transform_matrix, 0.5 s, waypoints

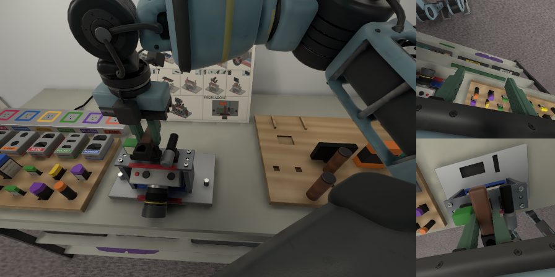R 483 -39 197, 2 1 -100, -53 -85 -1, 23. L 366 271 271, 0 0 -100, 42 91 0, 70. Base. Head -27 47. Camera 199 -36 464, 62 -31 -72, -45 -89 0
right matrix: 0.851 -0.525 0.019 0.483 -0.526 -0.851 0.006 -0.039 0.013 -0.015 -1.000 0.197; gripper: 0.023
left matrix: -0.906 0.424 0.000 0.366 0.424 0.906 0.002 0.271 0.001 0.002 -1.000 0.271; gripper: 0.070
base: 0.000 0.000 0.000
head: -0.465 0.812

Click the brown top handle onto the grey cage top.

right matrix: 0.852 -0.524 0.010 0.484 -0.524 -0.852 0.004 -0.040 0.006 -0.009 -1.000 0.176; gripper: 0.000
left matrix: -0.906 0.424 -0.002 0.367 0.424 0.906 0.002 0.272 0.002 0.001 -1.000 0.270
